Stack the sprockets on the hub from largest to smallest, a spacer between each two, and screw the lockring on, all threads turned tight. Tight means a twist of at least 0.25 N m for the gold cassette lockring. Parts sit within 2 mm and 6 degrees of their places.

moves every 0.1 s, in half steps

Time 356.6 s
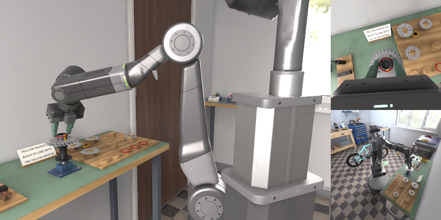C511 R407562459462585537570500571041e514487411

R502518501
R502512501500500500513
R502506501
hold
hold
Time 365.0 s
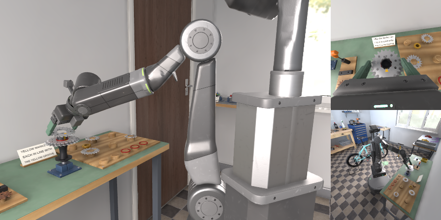C511 R408558458442570542559500581087e524485409

hold
hold
hold
R504504498502496501500
R505508496502494501500
R504508498500496500500
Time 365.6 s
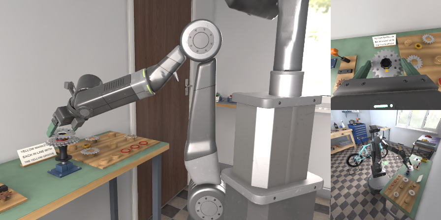C511 R409560458441569541557500582087e525485409

R502506501
R498502503
R497500505
R496502507496500495500
R496502507492500490500
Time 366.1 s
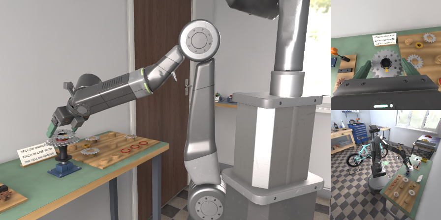C511 R408560458443572539557500582087e523486409

R494504506491500484500
R494504506490500483500
R497506505490500486500
R499504502494500491500
R502502501
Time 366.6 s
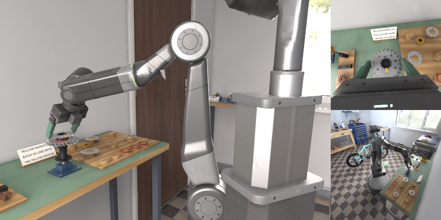C511 R408561458453582532557500582087e519486410

R502502501500500500500
hold
hold
hold
R502504501
R502512501
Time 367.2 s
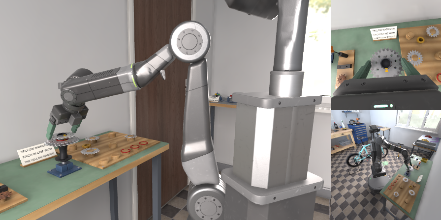C511 R408563458453582532556500583087e518486410

R502514501
R502512501500500500514
hold
hold
hold
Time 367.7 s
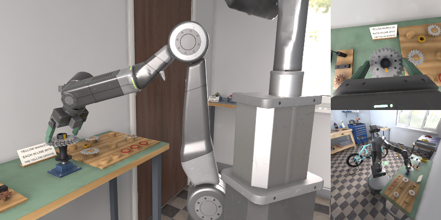C511 R408565458453582532556500583101e517486410

hold
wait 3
R504480501
R510464507500502500460
R536474529498504499460
R565496551498504499460
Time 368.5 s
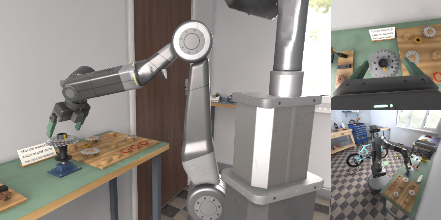C511 R411560461454582533558500582098e521486410

R579516562498506499460
R586532570499508497475
R581540569499506497500
R580538564499506497500
R579536562499506497500
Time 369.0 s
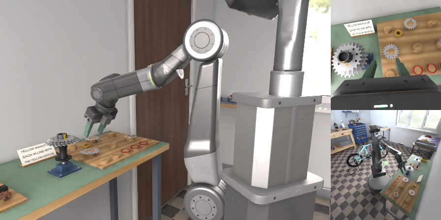C511 R433568478456583534562501579053e529485410

R579536562499506497500
R580536564499508497500
R579536562499508497500
R569540556499506497500
R555544544498504499500
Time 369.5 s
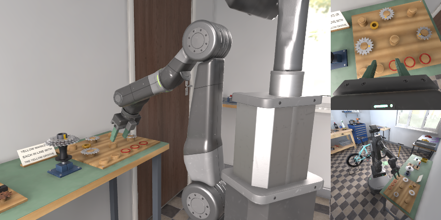C511 R453578495460585535566500575053e528485411

R533540527
R513530509501502498500
R503516502
hold
hold
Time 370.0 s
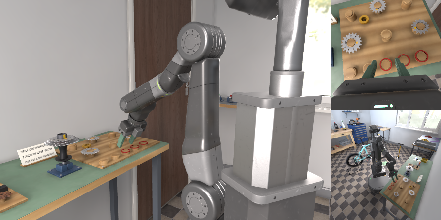C511 R458585499461585535567500574053e526486415

hold
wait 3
R501512498
R498524499
R498526499
R500522500
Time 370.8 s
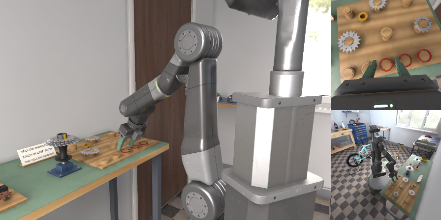C511 R457589499461585536567500574053e524486416

R503514499
hold
hold
R500500500500500500460
R500500500500500500460
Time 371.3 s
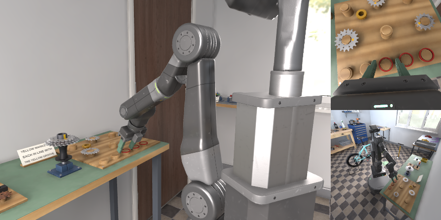C511 R458591499461585535567500574053e523486417

R500498500500500500460
R501498498
R501500498500500500460
R500500500500500500490
R500500500500500500490
R500500500500500500490
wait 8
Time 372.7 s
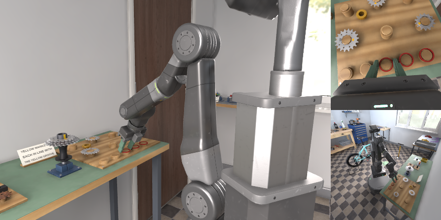C511 R457591499461585536567500574041e523486417

R499484497
R496466495
R483452486
R467448473501500503500
R450446459502500504500
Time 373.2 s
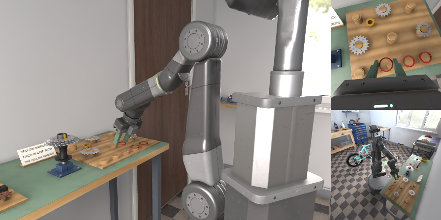C511 R452581495460584536567500574041e527485413

R439448447502500504500
R433448443504500505500
R431448444
R433448445502498504500
R433450445504498505500
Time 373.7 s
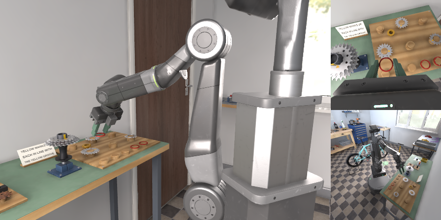C511 R434566479458582539567500574041e530485409

R433450443504500505500
R431452444502500504500
R430458443504498505500
R430466443504498505500
R435482447503500507500
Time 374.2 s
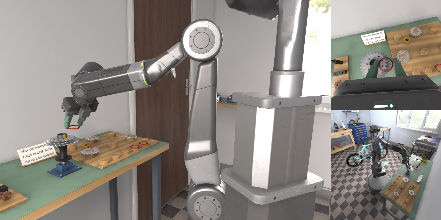C511 R414555463454579542567500574041e526485409

R444500455503500507500
R466514472
R488520489
R499514497
hold
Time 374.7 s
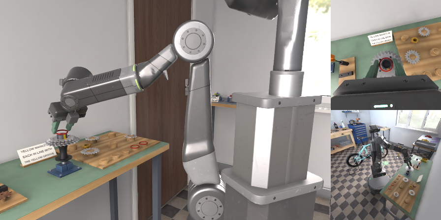C511 R408558458453577542567500574041e520486409

R502498501502500501500
hold
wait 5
R503498502
hold
hold
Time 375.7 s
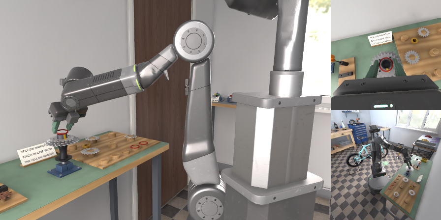C511 R408558458452577543567500574041e520486409

hold
R502504501
R502508501
R502508501502500501500
R502506501
R499502502
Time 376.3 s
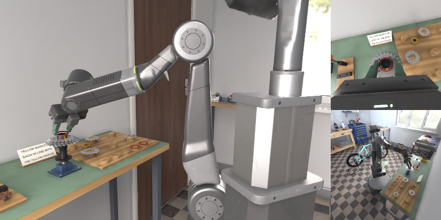C511 R408560458452576544567500574041e520486409

R497500505
R497500505497500498500
R498500506493500493500
R498500506492500490500
R497500505491500489500
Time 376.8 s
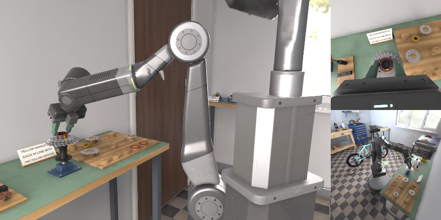C511 R407560459456581540567500574041e517486410

R498502503491500492500
R501502503495500497500
R502502501498500499500
R502502501
hold
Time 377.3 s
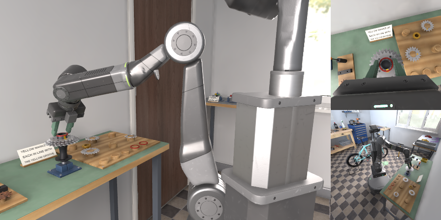C511 R407561459460585536567500574041e515487410

hold
R502506501
R502510501
R502510501
R502508501500500500513
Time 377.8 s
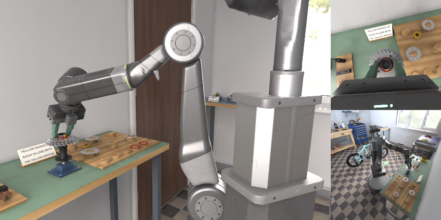C511 R407563459460585536567500574041e514487411

hold
R502502501
hold
hold
hold
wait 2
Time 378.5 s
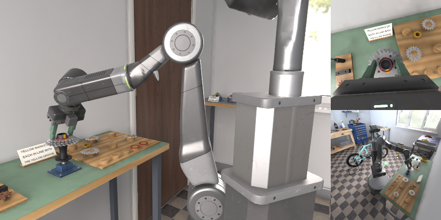C511 R407564459460585536567500574054e514487411

R503480502
R506464506500496500536
R513458523500486500500
R520462542500474500500
R525474553501468503500
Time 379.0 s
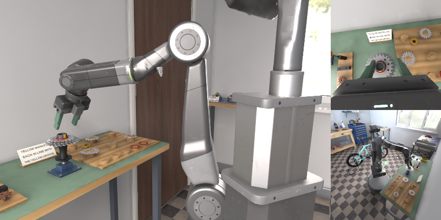C511 R410555465456584530556500583071e518486411

R526492554502466501500
R525502553500466500500
R524510550500466500500
R524518547501464498500
R521526543499464497500
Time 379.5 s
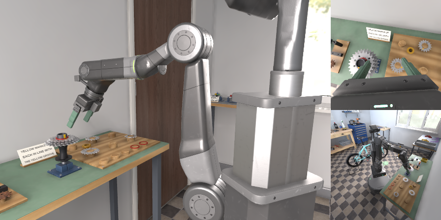C511 R417558479448584514526500597090e519486415

R519540539499466497500
R519550537501466498500
R518560531501464498500
R515564527500466500500
R514566522501472503500
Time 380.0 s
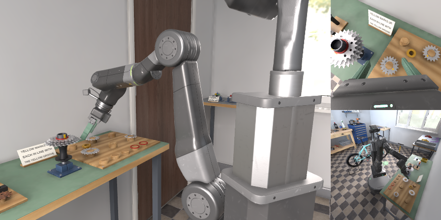C511 R421573488447585496494501600090e511489425

R513562516501478506500
R509548508501486503500
R505532503
R503514499
R503502499
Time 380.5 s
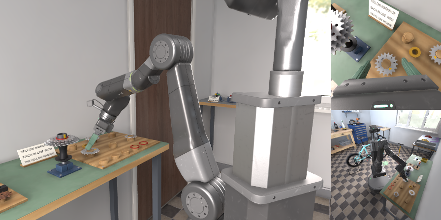C511 R422583490446584492485500599090e507491431

hold
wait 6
R501498496
hold
hold
hold
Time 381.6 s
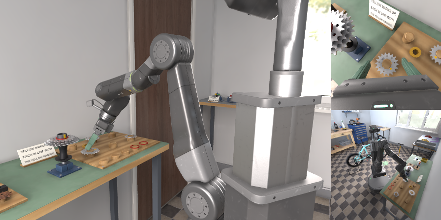C511 R422583490446584492486500599090e507491430

R500506500
R500514500
R499520497
R499522497
R498518499
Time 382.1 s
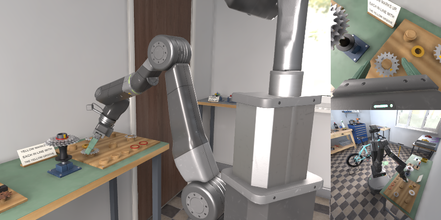C511 R421588490446584492486500599090e505491432

R498514499
hold
hold
R503498499500500500460
R503498499500500500460
R501498498500500500460
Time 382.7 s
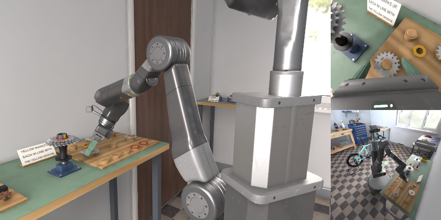C511 R421589490446584492486500599084e504492432

R501498498500500500460
R501498498500500500490
R501498498500500500490
R501498498499500502490
hold
hold
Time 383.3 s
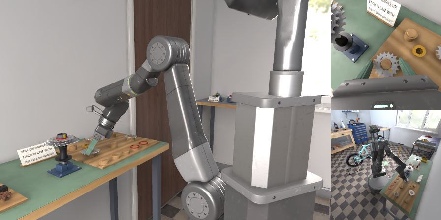C511 R421589490446584492486501599075e504492432

hold
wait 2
R501482498
R501462498502502501500
R499444494502510501500
R497434491501518503500
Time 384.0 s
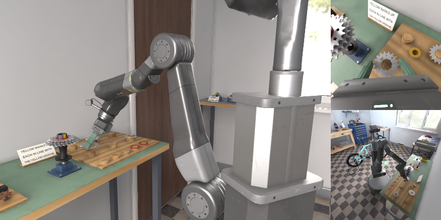C511 R421580489445583495491500600075e507490429

R495428487502526504500
R495428487504534505500
R494434484504536505500
R492440483504534505500
R490452479502534504500
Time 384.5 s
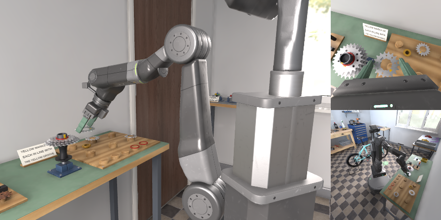C511 R419563485443581515522497598075e517487418

R491462474501536506500
R489468473503536507500
R488476471503536507500
R488484468501536506500
R487488465502536504500
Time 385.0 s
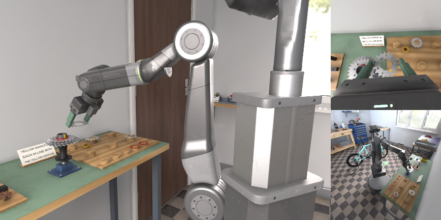C511 R415556477448578536554497584075e522486412

R487492465504536505500
R487494462503534507500
R487498462503534507500
R487500462501536506500
R487500462501536506500
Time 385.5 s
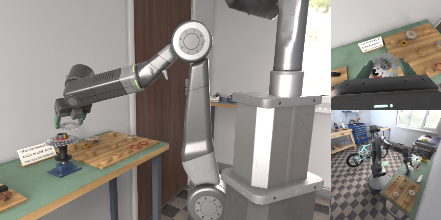C511 R411555466460574553579498562075e519486410

R488500463503536507500
R492502466503532507500
R491504470502528504500
R495512479501518503500
R498518489499510502500
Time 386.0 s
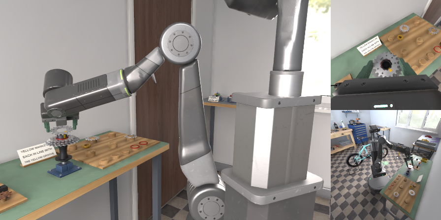C511 R408557458472572563591500541075e511487408

R502512497
R502504501500500500500
hold
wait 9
R503498502
hold
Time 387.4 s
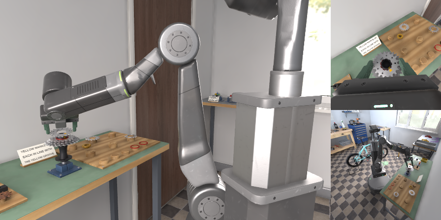C511 R408559458472572564592500540075e510487408

hold
hold
R502504501
R499510502502502501500
R501510503
hold
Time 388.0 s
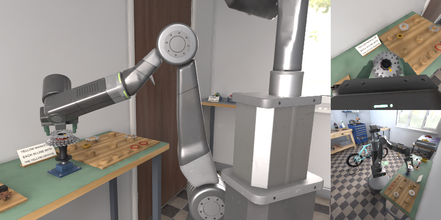C511 R408560458472571564592500539075e509488408

R502502504
R500500507
R499502509494500498500
R499502509489500495500
R499504509483500493500
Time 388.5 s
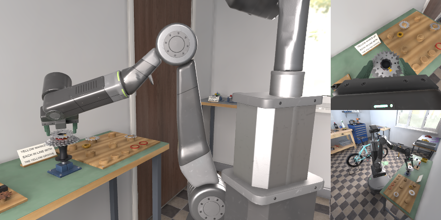C511 R408561459474575561592500539075e509488409

R497504508481500492500
R498506506484500494500
R501504503489500498500
R502502501496500499500
R502502501
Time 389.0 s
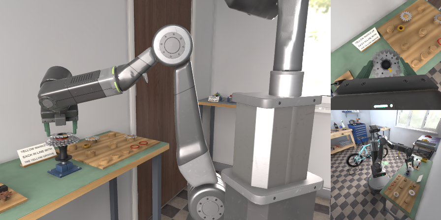C511 R408562459478583551592501539075e507488410

hold
hold
hold
R502506501
R502512501500500500513
hold
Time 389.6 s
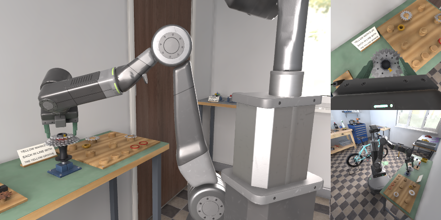C511 R408563459478583551592500539075e506488410

hold
hold
hold
hold
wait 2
R504482501
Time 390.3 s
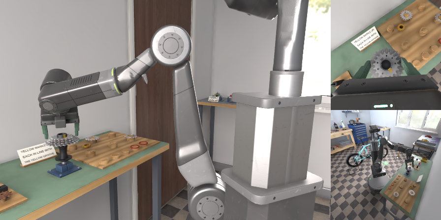C511 R408564459478583551592500539088e506488410

R510466507500498500465
R533462527500494500500
R556470550500492500500
R570486561500490500500
R573502564498490499500
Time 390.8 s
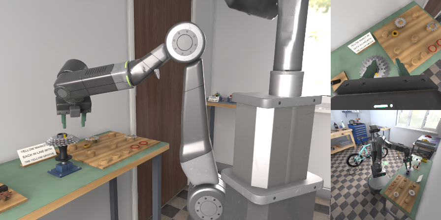C511 R418556469475583549590500545053e517486411

R573514564498488499500
R573522564500488500500
R573530564500488500500
R572534561500488500500
R571536560501488498500
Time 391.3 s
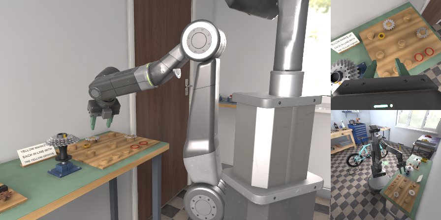C511 R438563486470584545584501555053e527485410

R568538560501488498500
R568538560498488499500
R569538559498486499500
R569540559501486498500
R566540559501488498500
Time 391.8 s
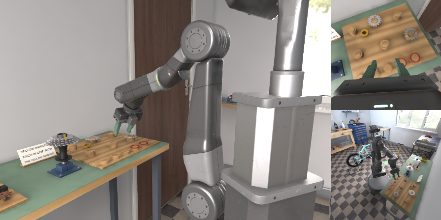C511 R457574503465584540576501565053e528485412

R557542551501490498500
R545542540501492498500
R527538521
R510528507500498500500
R503514499
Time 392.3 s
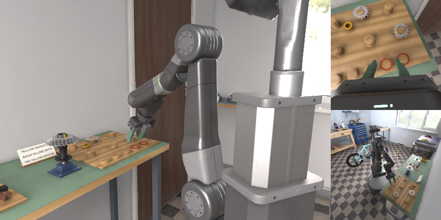C511 R466585512462584538572500570053e524486419

R501504498
hold
hold
hold
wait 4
R498500499
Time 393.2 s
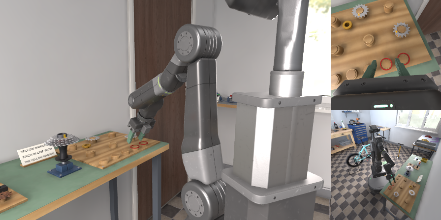C511 R466585512462584538572500570053e524486419

hold
hold
hold
R500512500
R500524500
R499526502
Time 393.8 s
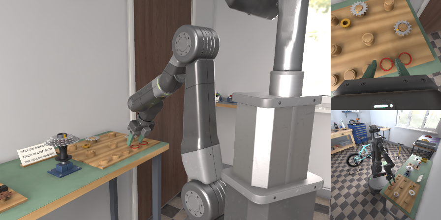C511 R466589512462584538572500570053e523486421

R497522501
R498514499
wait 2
R503498499500500500460
R503500499500500500460
R500500500500500500460
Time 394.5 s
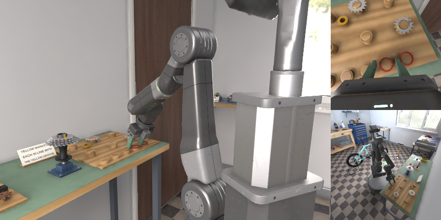C511 R466591512462584538572500570053e521487422

hold
R500498500500500500460
R501498498500500500490
R501498498500500500490
R501500498500500500490
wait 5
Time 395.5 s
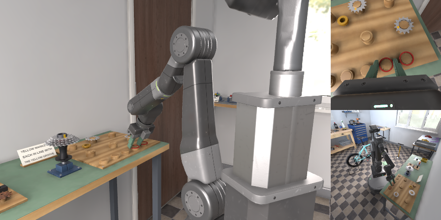C511 R466591512463585538572500570041e521487422

R500482500
R496464495
R482452481
R465450467502500501500
R447450453503500502500
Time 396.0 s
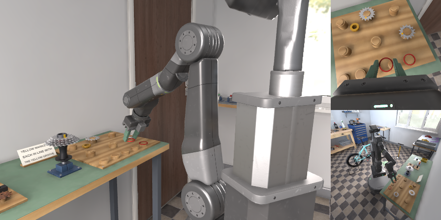C511 R460581507463584539572500570041e525486417

R436454440503500502500
R433456435502500504500
R433456435502498504500
R431454437504498505500
R431456437
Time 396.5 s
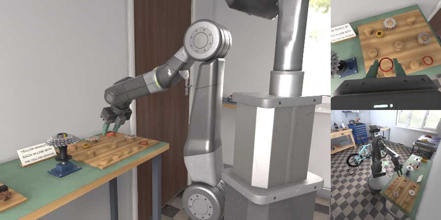C511 R441568489460582542572499570041e529485410

R431456437502500504500
R431456437502500504500
R433458435502500504500
R433460435502498504500
R430466436504498505500
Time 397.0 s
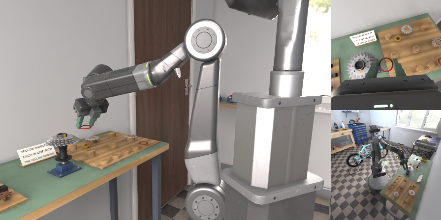C511 R422557471458579544572500570041e528485409

R430476436504500505500
R435490439504500505500
R445502449504498505500
R465514469
R487520487
